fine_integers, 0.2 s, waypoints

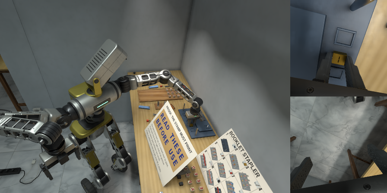R 317 -341 324, 0 0 -100, 0 100 0, 110. L 467 503 31, 1 0 -100, -60 -80 0, 26. Base. Camera 802 -419 1009, -51 59 -63, 73 68 4
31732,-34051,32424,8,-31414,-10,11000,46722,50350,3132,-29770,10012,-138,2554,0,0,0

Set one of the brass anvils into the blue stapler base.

31730,-34053,32422,8,-31414,-10,11000,46755,50344,3101,-29730,10167,7,1853,-1,0,4
